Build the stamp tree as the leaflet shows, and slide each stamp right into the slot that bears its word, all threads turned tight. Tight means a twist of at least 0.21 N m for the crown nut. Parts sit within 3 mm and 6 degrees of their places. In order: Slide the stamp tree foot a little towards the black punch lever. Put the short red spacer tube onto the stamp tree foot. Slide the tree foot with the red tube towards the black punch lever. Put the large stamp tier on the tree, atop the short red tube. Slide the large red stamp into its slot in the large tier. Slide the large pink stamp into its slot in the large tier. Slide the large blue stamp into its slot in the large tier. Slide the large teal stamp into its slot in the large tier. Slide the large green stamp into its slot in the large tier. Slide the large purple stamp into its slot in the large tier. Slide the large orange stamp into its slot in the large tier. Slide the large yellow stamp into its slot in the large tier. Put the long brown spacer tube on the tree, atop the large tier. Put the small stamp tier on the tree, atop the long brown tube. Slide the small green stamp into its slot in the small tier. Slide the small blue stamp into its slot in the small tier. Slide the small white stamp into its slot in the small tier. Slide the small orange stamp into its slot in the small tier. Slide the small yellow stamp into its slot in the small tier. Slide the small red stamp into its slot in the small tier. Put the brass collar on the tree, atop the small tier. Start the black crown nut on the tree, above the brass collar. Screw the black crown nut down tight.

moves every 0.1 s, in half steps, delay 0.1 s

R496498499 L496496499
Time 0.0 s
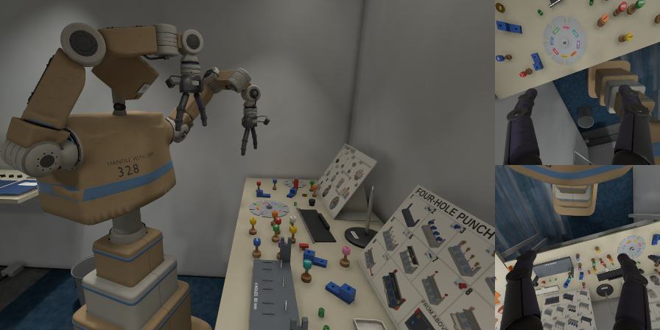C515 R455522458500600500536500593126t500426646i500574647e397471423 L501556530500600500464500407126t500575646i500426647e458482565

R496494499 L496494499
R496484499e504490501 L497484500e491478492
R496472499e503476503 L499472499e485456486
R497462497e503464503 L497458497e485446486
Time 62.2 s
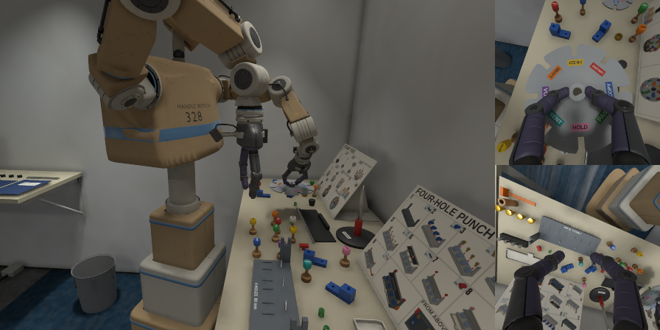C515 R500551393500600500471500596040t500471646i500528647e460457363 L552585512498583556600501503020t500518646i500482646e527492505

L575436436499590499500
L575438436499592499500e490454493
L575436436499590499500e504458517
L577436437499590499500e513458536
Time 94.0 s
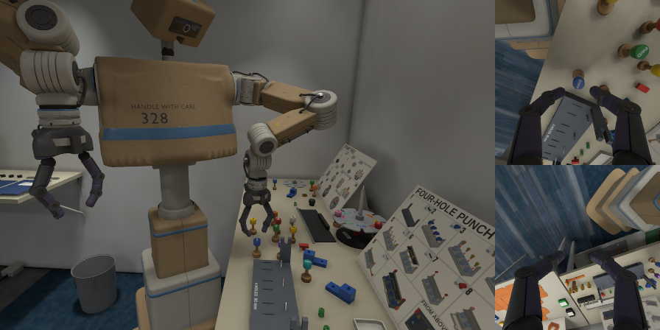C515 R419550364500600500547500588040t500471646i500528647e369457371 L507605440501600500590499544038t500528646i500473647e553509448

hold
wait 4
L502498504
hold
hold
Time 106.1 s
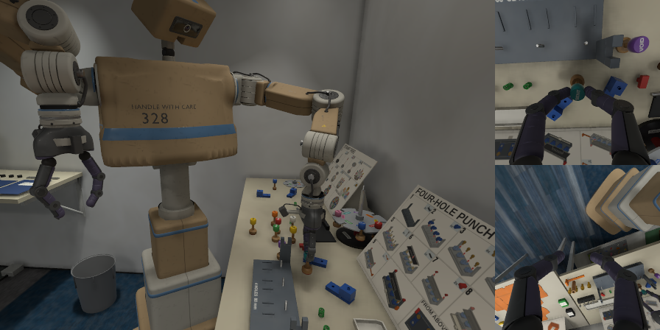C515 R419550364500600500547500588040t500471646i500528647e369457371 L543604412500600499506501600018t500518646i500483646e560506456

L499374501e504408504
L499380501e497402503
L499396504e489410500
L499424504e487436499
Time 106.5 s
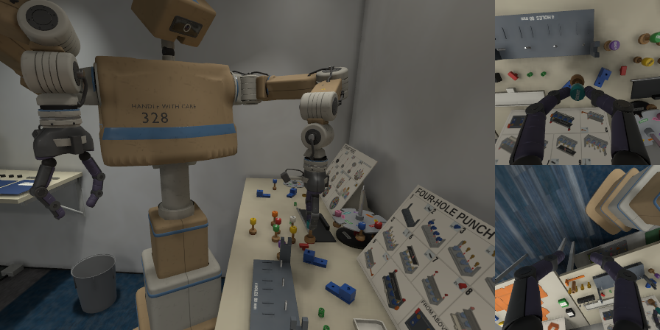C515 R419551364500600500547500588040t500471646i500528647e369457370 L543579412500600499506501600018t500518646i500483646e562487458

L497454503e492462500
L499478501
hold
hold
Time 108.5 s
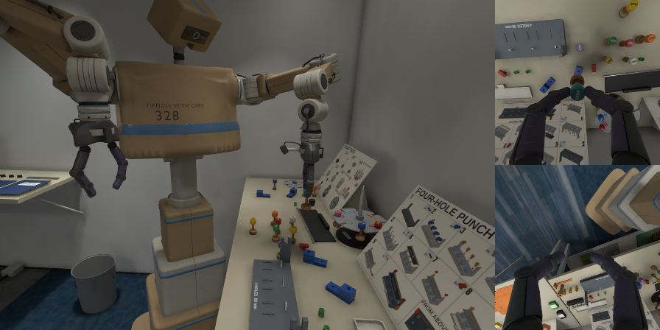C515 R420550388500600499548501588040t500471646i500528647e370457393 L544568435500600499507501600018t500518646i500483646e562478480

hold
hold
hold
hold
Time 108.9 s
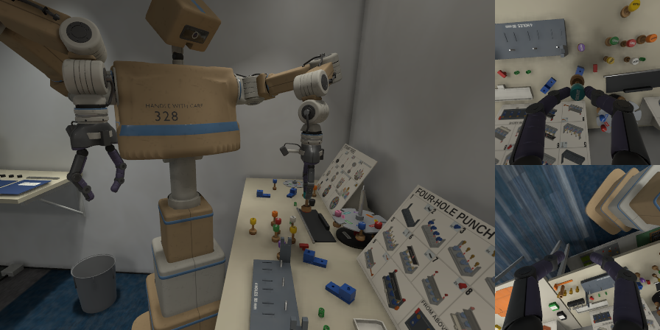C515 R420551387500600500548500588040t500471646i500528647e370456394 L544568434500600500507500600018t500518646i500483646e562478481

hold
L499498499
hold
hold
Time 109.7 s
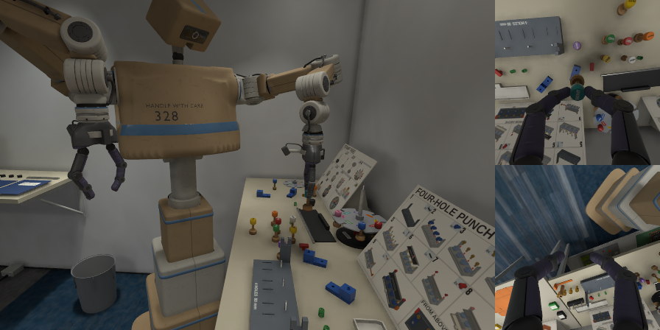C515 R420550387500600500548500588040t500471646i500528647e370457394 L547570438500600499507501600018t500518646i500483646e565479485

L558534605
L560534606
L558534608e520524600
L558536611501498499500
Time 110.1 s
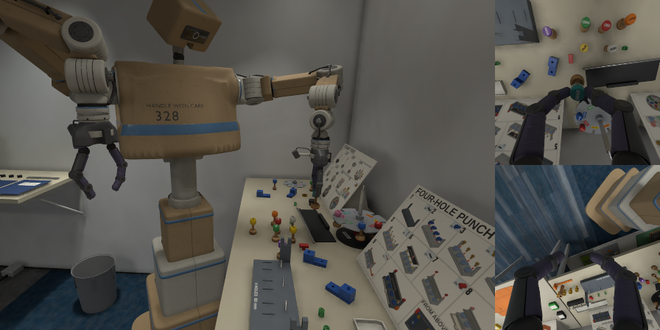C515 R420550387500600500548500588040t500471646i500528647e370457394 L559577458499600499507501600018t500518646i500483646e573485505

L560536609
L560536609
L561538608
L561540599
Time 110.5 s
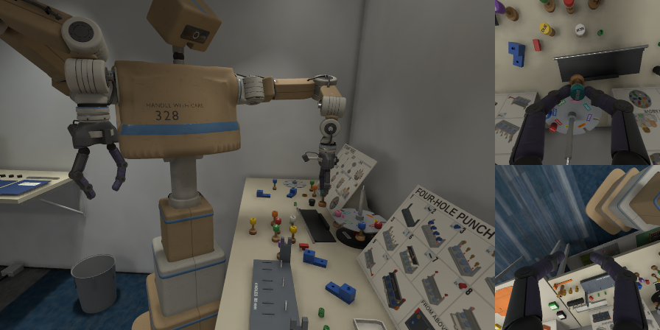C515 R420550387500600500548500588040t500471646i500528647e370457394 L572585482499600499507501600018t500518646i500483646e574491530

L561550578
L557554550e495518509
L542544519501500499500e504512484
L521528498e505506474
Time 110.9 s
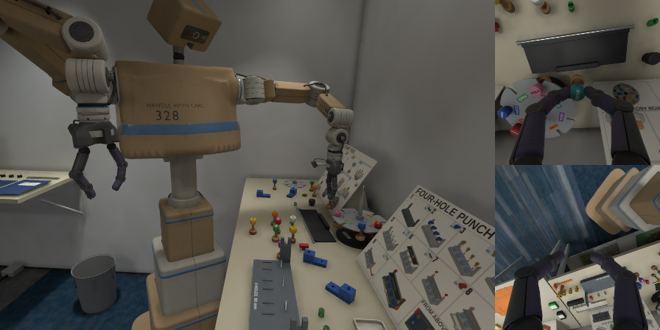C515 R420550387500600500548500588040t500471646i500528647e370457394 L585596498499600500506500600018t500518646i500483646e572497541

L505510491e503504479
L500502494
hold
hold
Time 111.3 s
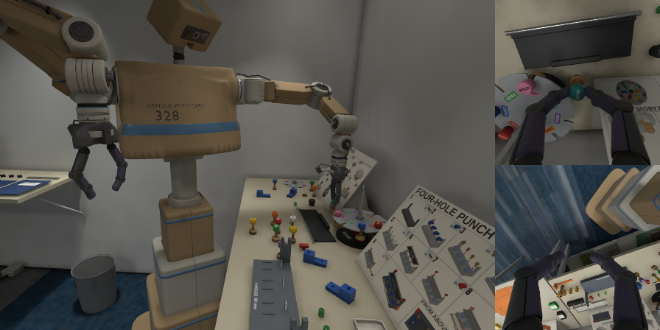C515 R420550387500600500548500588040t500471646i500528647e370457394 L588600497499600500506500600018t500518646i500483646e572498538

hold
hold
L508502486
L517508470500500497500
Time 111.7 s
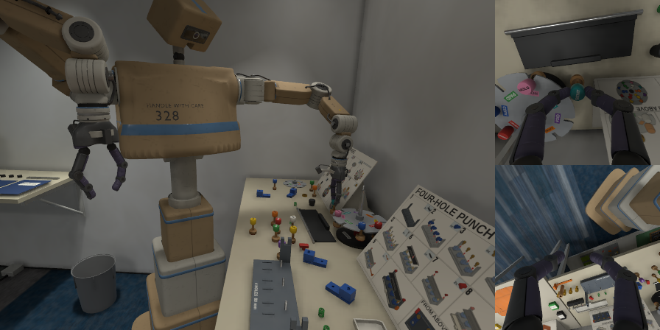C515 R420550387500600499548500588040t500471646i500528647e370457394 L589601496500600500506500600018t500518646i500483646e573498537

L520508461
L517504464
L513502468
L508502477
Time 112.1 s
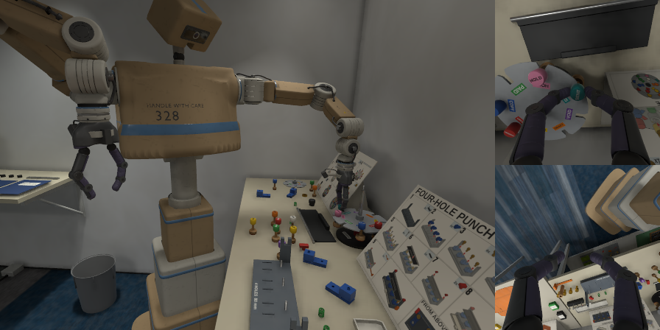C515 R420550387500600500548500588040t500471646i500528647e370457394 L593603489501600500506500600018t500518646i500483646e574499530

L502500489
hold
L499498501499500499500
hold
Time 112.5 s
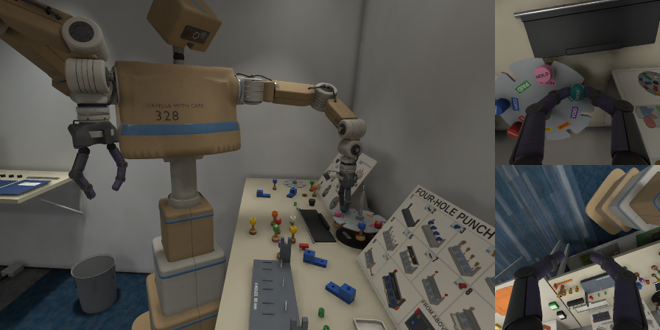C515 R420550387500600499548500588040t500471646i500528647e370457394 L594603487501600500506500600018t500518646i500483646e575499526

hold
Lt500490496i500514495
Lt500497499i500505499
Lt500501500i500499500
L497492500t500503500i500497500
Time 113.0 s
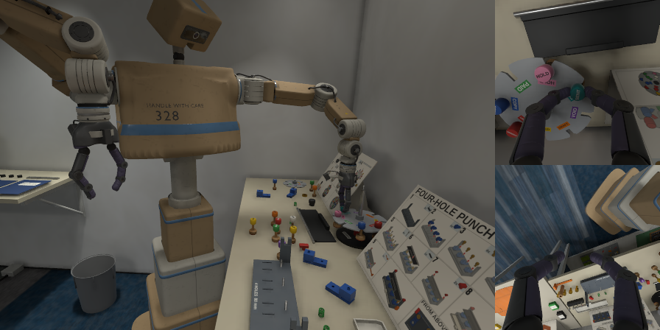C515 R420550387500600500548500588040t500471646i500528647e370457394 L594603487501600500506500600020t500519646i500483647e575499526

L494482500t500505500i500495500
L485472502500504500500t500509500i500490500
L455466508501516501500t500507500i500492500
L423464510501528501500t500503500i500495500
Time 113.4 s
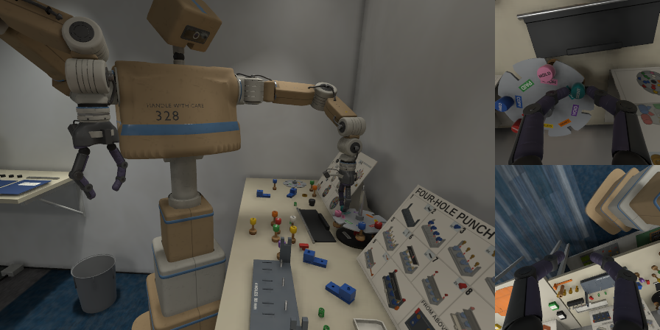C515 R420550387500600500548500588040t500471646i500528647e370457394 L593601487501600499507501600030t500524646i500478647e575498528

L396478513500538500500
L380494512500546500500
L374504504501550501500
L374508490501550501500e509502449
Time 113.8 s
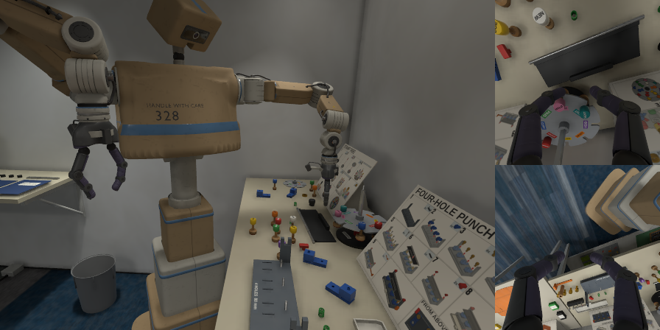C515 R420550387500600500548500588040t500471646i500528647e370457394 L573597489501600499533500594038t500527646i500473647e573498535

L377510468501552501500
L385510451500552503500
L392510434500550503500
L402510423500548503500
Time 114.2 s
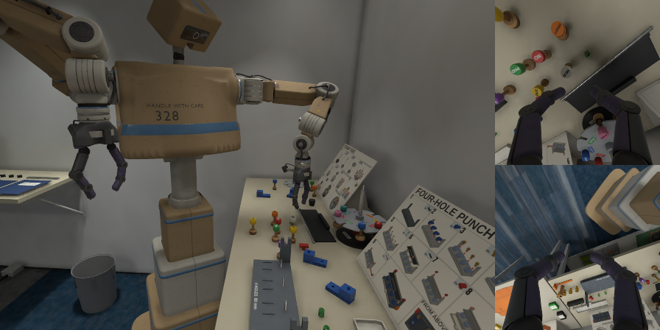C515 R420550387500600500548500588040t500471646i500528647e370457394 L548599483501600500566499575038t500527646i500473647e575499518

L413512423501544501500e464514356
L425512431501536501500
L450512454499524501500
L471510476499514501500
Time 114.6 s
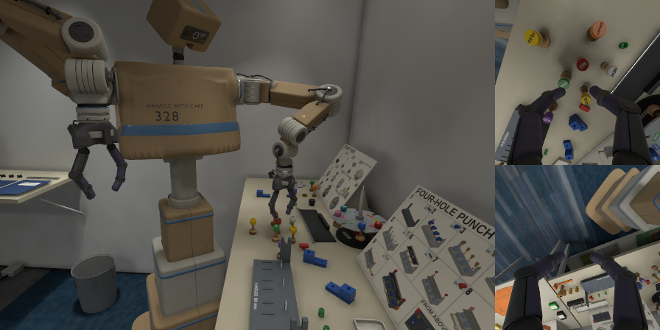C515 R420551387500600500548500588040t500471646i500528647e370457394 L530602467501600501586499551038t500527646i500473647e568503489

L488506492499508501500
L496502496
hold
hold
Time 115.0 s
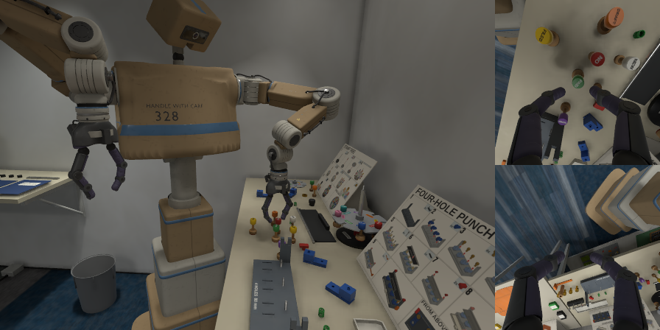C515 R420550387500600499548500588040t500471646i500528647e370457394 L526604464500600500589500545038t500527646i500473647e566505484

hold
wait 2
L500498503
hold
hold
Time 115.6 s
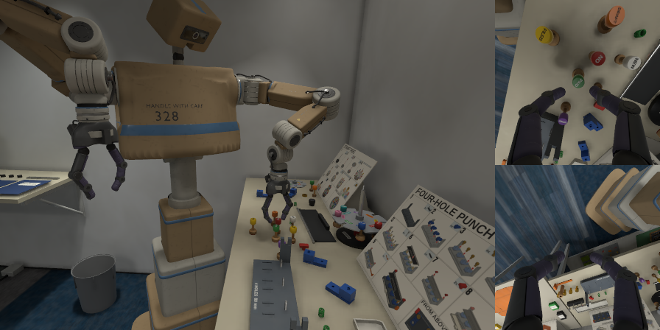C515 R420550387500600500548500588040t500471646i500528647e370457394 L526604464500600500589500545038t500527646i500473647e566505484

hold
L500516506
L502534510500500497500
L500540508
L499532504
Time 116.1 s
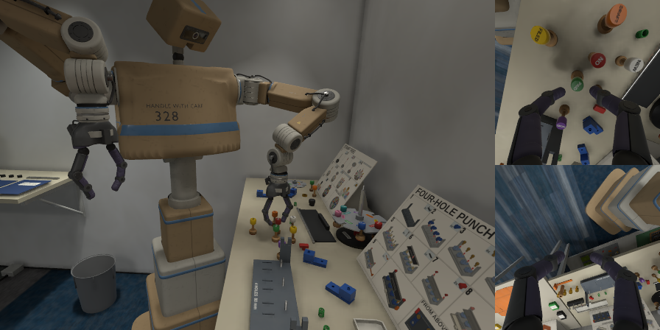C515 R420550387500600500548500588040t500471646i500528647e370457394 L527608465500600500589500545038t500527646i500473647e566507485

L500518503
L499506501
L499500501
hold
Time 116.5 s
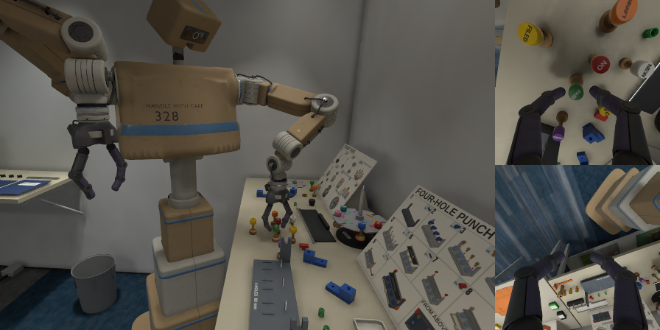C515 R420550387500600500548500588040t500471646i500528647e370457394 L527613465501600500589499545038t500527646i500473647e565511485

hold
Lt500495500i500505500
hold
Lt500495500i500505500
Lt500495500i500505500
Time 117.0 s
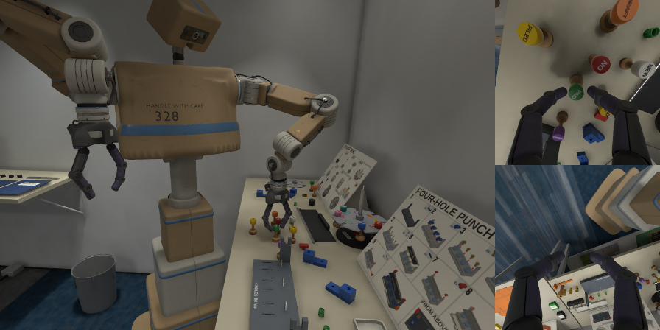C515 R420550387500600500548500588040t500471646i500528647e370457394 L527613465501600500589499545030t500523646i500477647e565511485

Lt500495500i500505500
Lt500495500i500505500
Lt500495500i500505500
Lt500497499i500505498
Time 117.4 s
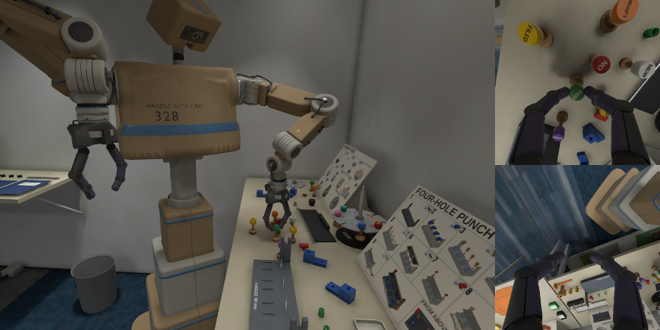C515 R420550387500600500548500588040t500471646i500528647e370457394 L527613465501600500589499545021t500518646i500480647e565511485

Lt500493497i500513495
Lt500489494i500520491
L499484501t500487495
L497462503499500501500t500487495i500519492
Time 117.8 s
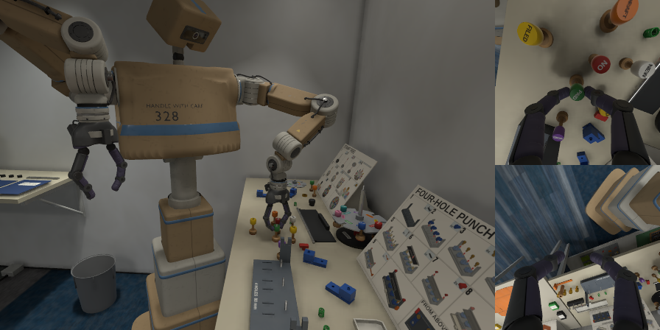C515 R420550387500600500548500588040t500471646i500528647e370457394 L527613465501600500589499545019t500517645i500482646e565511485

L503432500i500519493
L511406500501498501500e519430512
L536400493500494500500e521420527
L569416482500488500500
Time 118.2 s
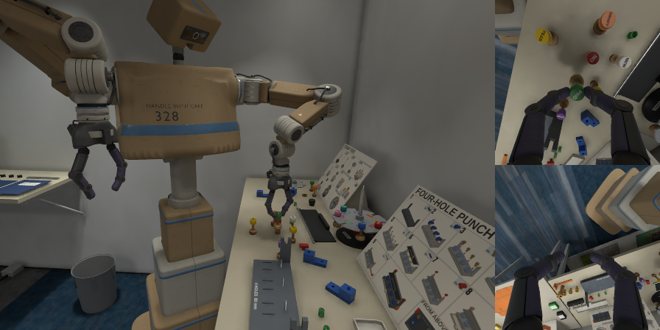C515 R420550387500600500548500588040t500471646i500528647e370457394 L530595464500600499589501546018t500517645i500482646e569498489

L596448472503484500500
L613484468503480500500
L618508470500480500500
L621520472499480499500
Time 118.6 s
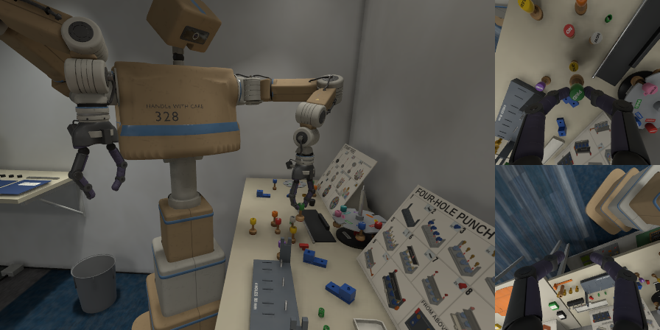C515 R420550387500600500548500588040t500471646i500528647e370457394 L552590457499600500582501558018t500517645i500482646e573493499

L612530481499484499500
L600538494500486497500
L574536503500492497500e497516489
L544526508500496497500
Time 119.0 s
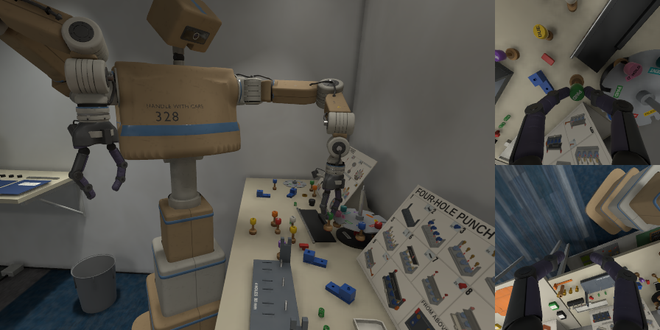C515 R420550387500600499548500588040t500471646i500528647e370457394 L574598455499600500575501566018t500517645i500482646e573497500

L520516508
L506506505
L500500503
L499498501
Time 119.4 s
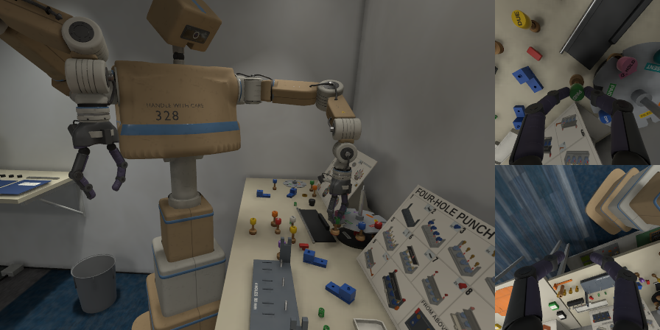C515 R420550387500600499548500588040t500471646i500528647e370456394 L577600456500600500575500566018t500517645i500482646e573498500

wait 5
L496496502
hold
hold
L497496500
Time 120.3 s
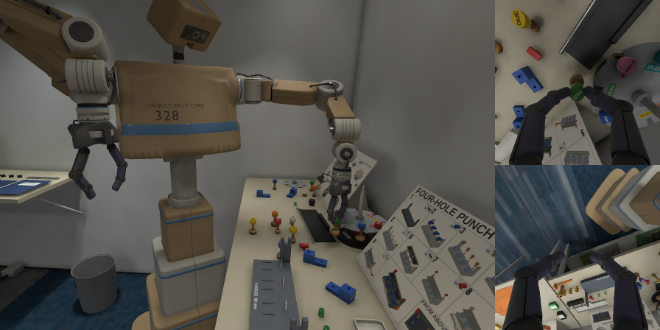C515 R420550387500600500548500588040t500471646i500528647e370456394 L577600456500600500575500566018t500517645i500482646e573498500

hold
L500498503
L513502512499500499500
L528508523
L535506524499500499500
L533504520
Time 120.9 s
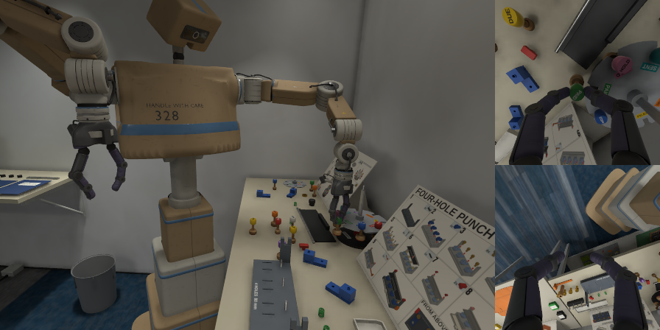C515 R420550387500600500548500588040t500471646i500528647e370456394 L580602458500600500575500566018t500517645i500482646e573498502

L529502516
L520504513
L510500509
L502498504
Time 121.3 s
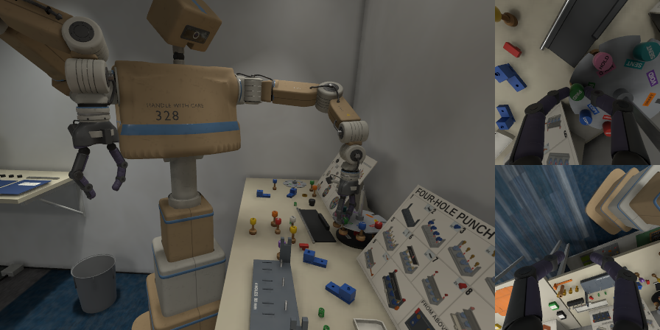C515 R420550387500600500548500588040t500471646i500528647e370456394 L586603461500600499575500566018t500517645i500482646e574499504

hold
hold
Lt500491497i500515495
Lt500497499i500505499
Lt500501500i500499500
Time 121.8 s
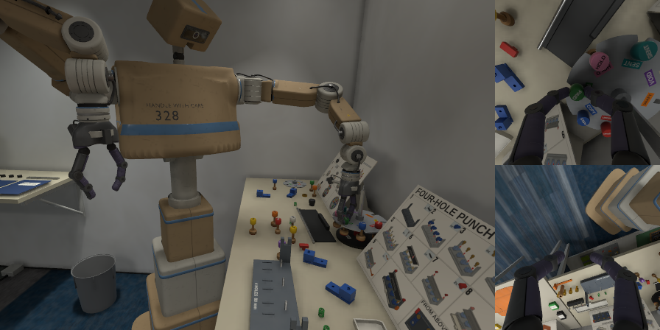C515 R420550387500600500548500588040t500471646i500528647e370456394 L587603462501600499575500566019t500517646i500482647e574500504

L497494500t500503500i500497500
L494482500500502500500t500505500i500495500
L484470496500506500500t500510500i500492500
L455460483500516500500t500508500i500494500
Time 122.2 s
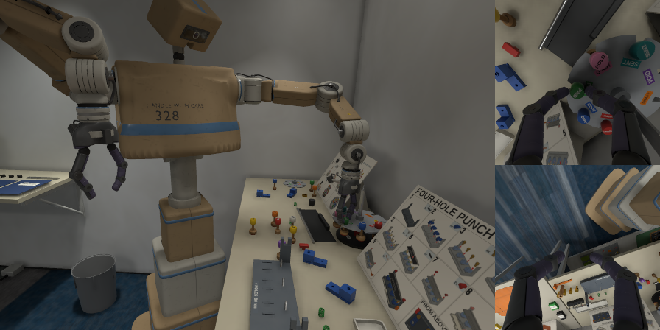C515 R420550387500600500548500588040t500471646i500528647e370456394 L586601461501600499576500565030t500523646i500476647e574498505

L424460471500526500500e498476479
L399470459500536500500t500501500e493480458
L382484451500544500500
L378494450501546501500
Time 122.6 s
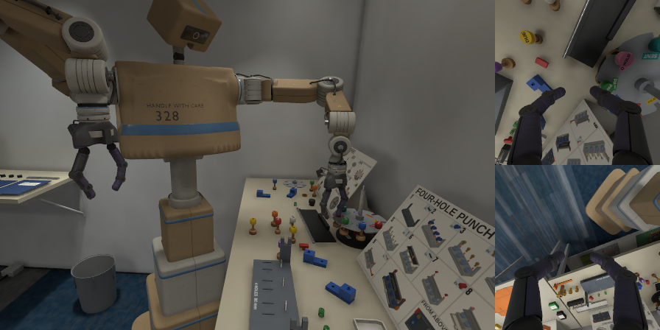C515 R420550387500600500548500588040t500471646i500528647e370457394 L570595454501600499588500548039t500528646i500473647e573494501

L375500450501548501500
L378502453501546501500
L379506454500544500500e449506404
L392520458500540500500
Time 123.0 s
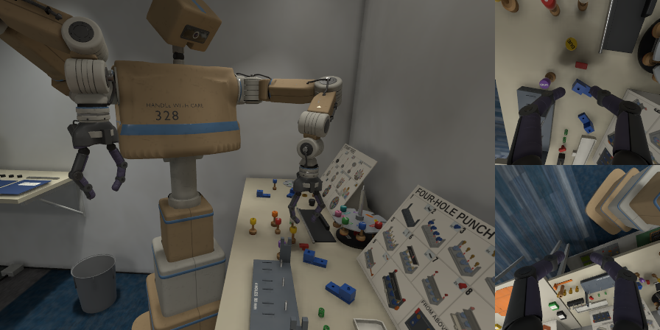C515 R420550387500600500548500588040t500471646i500528647e370456394 L544596444500600500599500515039t500528646i500473647e567495485

L411532464500534500500
L444534478499522501500
L474528493499510501500
L492518500
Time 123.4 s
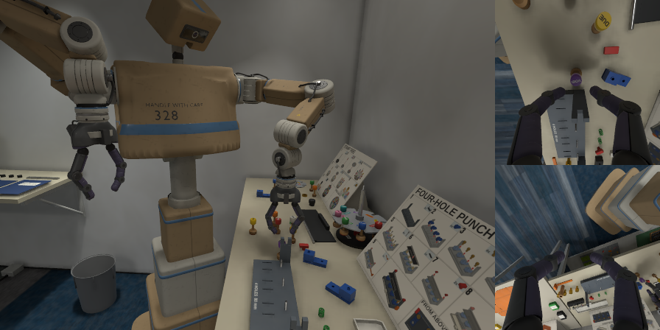C515 R419551387500600500548500588040t500471646i500528647e370456394 L528602437501600500600499495039t500528646i500473647e557499470

L499506501
hold
hold
hold
L500498503
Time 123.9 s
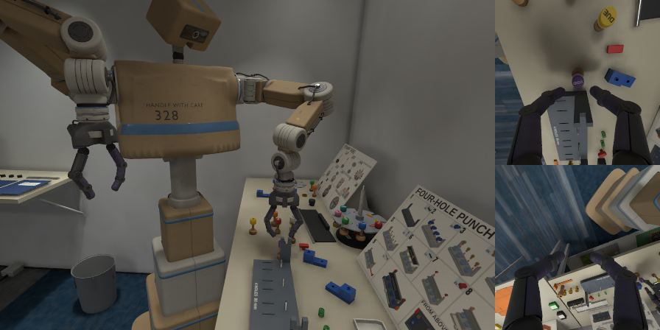C515 R420550387500600500548500588040t500471646i500528647e370456394 L528604437500600499600500494039t500528646i500473647e556501470

hold
L502500504
hold
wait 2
L502516504
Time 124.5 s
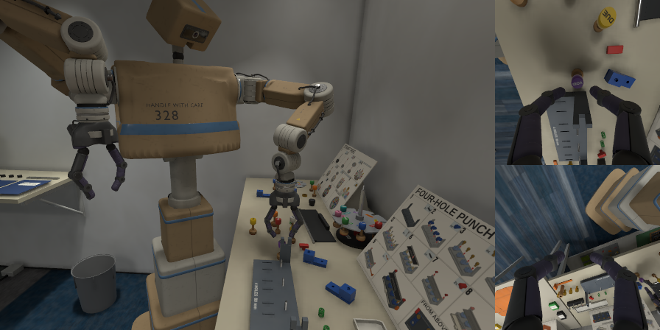C515 R420550387500600500548500588040t500471646i500528647e370456394 L528605437500600499600500494039t500528646i500473647e556502470

L503532508501500501500
L502536510
L500530506
L500518503
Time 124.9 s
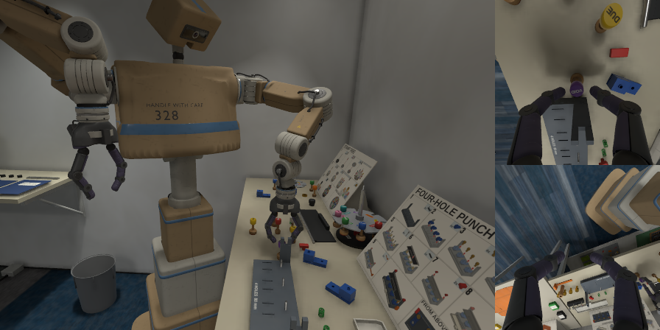C515 R420550387500600500548500588040t500471646i500528647e370456394 L529611438499600500600501494039t500528646i500473647e556506470

L499508501
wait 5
L499496501
hold
hold
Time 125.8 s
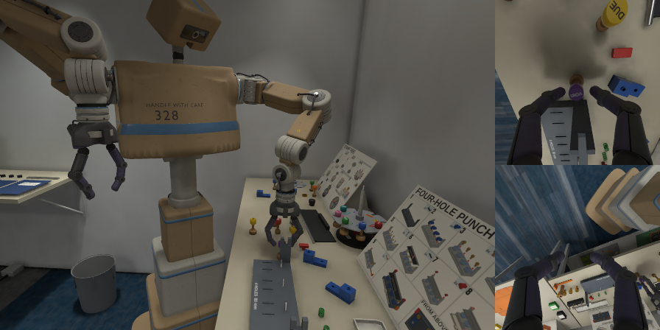C515 R420550387500600500548500588040t500471646i500528647e370456394 L529613438500600500600500494039t500528646i500473647e555507470

hold
Lt500496500i500506500
hold
Lt500496500i500506500
Lt500496500i500506500
Lt500496500i500506500
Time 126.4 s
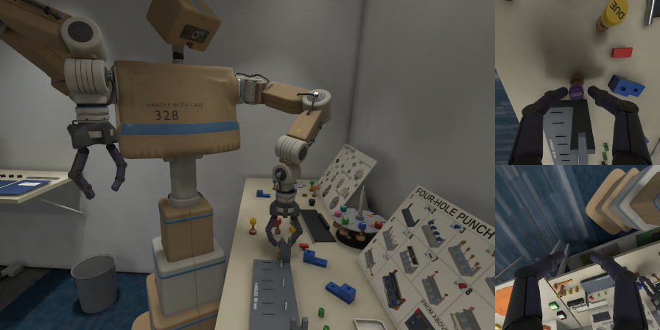C515 R420550387500600500548500588040t500471646i500528647e370456394 L528613438500600500600500494029t500524646i500478647e555507470

Lt500496500i500506499
Lt500496500i500506499
Lt500498500i500504499
Lt500494498i500511496
Lt500489495i500518492
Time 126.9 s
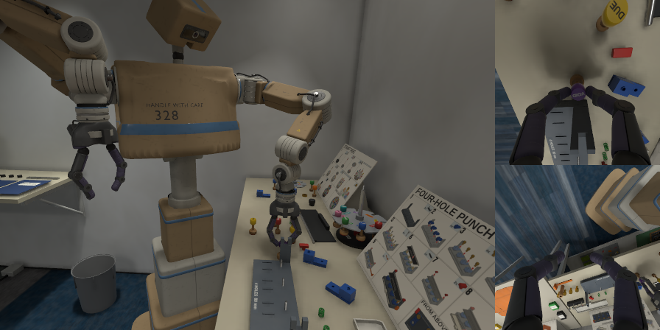C515 R420550387500600500548500588040t500471646i500528647e370456394 L528613438500600500600500494021t500520646i500483647e555507470

L500490503t500487495i500519492
L499476504500500497500t500487495i500519492
L505452510
L512426522501502499500e523444516
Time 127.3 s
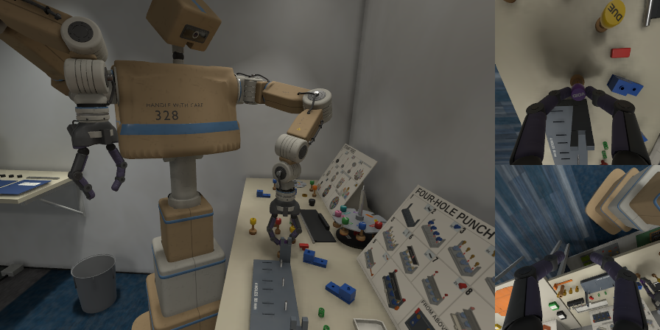C515 R420550387500600500548500588040t500471646i500528647e370456394 L529610438501600500600499494018t500519645i500484646e556504471

L527416544500504500500
L545420569500506500500
L562436589501508501500
L568456600503508500500
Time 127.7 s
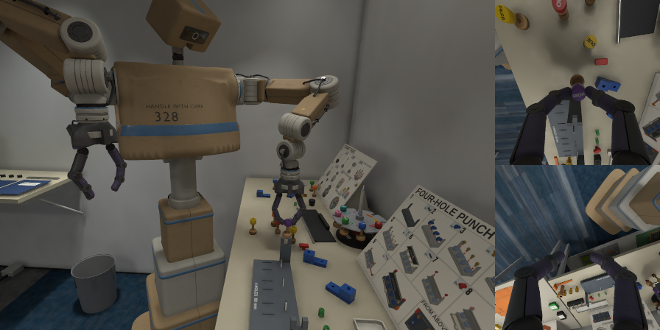C515 R419550387500600500548500588040t500471646i500528647e370457394 L536594449501600499600499491018t500519645i500484646e567492485

L572466605503508500500
L577470603503510500500e535486630
L582470594501510501500e523486635
L590470588501508499500
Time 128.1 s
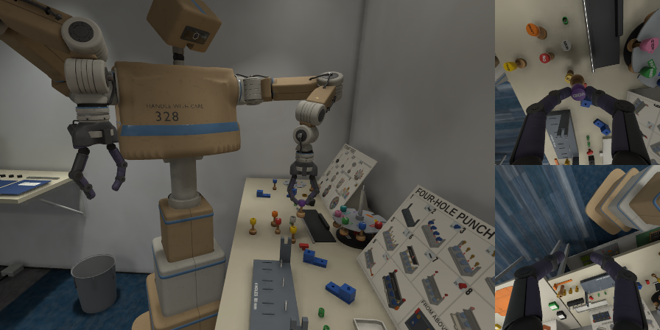C515 R420550387500600500548500588040t500471646i500528647e370457394 L550588467501600500599499485018t500519645i500484646e574490505

L597470581501508499500
L599470572501510499500
L604470561501510499500
L611470553501508499500
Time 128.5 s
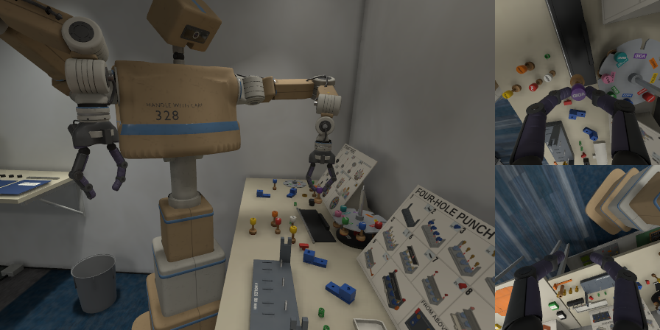C515 R420550387500600500548500588040t500471646i500528647e370457394 L570582484500600499598500478018t500519645i500484646e574491533

L615472546503508497500
L619474542503508497500
L615496538503508497500
L602530534503508497500
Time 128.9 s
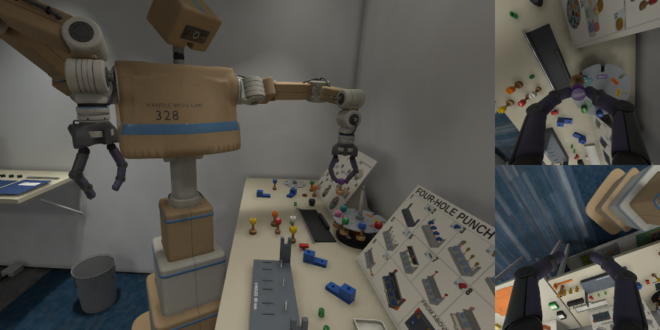C515 R420550387500600500548500588040t500471646i500528647e370457394 L597577495499600499596501472018t500519645i500484646e572492538

L582564526501506496500
L547588514
L519586506e507536463
L504566501e500534476
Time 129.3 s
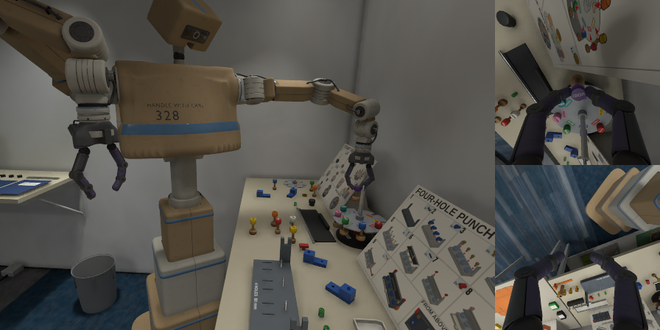C515 R420550387500600499548500588040t500471646i500528647e370457394 L611589500499600500595501469018t500519645i500484646e574494531

L499540499
L497516497
L497502500
hold
